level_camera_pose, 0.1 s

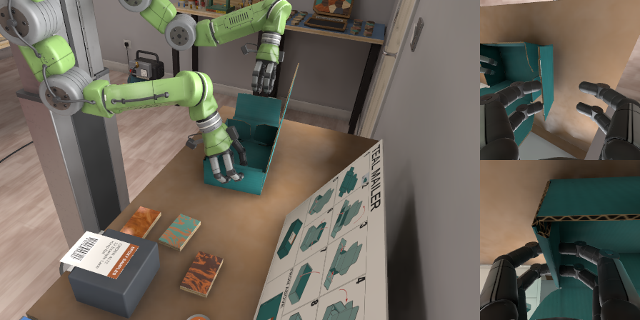R 29 549 704, 47 87 -13, 26 1 97, 4, tips 19 -15 132, 18 5 128, -18 5 127, -18 -15 134. L 100 458 1035, -11 92 -39, 24 40 89, 53, tips 18 34 134, 18 -34 134, -18 -34 134, -18 34 133. Base. Camera 593, 4 58 82, 100 -6 0
R507637426547587487526501597004t500500500i500500500m500500500r500500500 L525615509489592461524540589053t500500500i500500500m500500500r500500500 B500500500

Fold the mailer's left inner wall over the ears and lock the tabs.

R507638426547587488525500597000t501518490i498476472m498475470r497527486 L526618513489592462524540589053t500499500r500499500
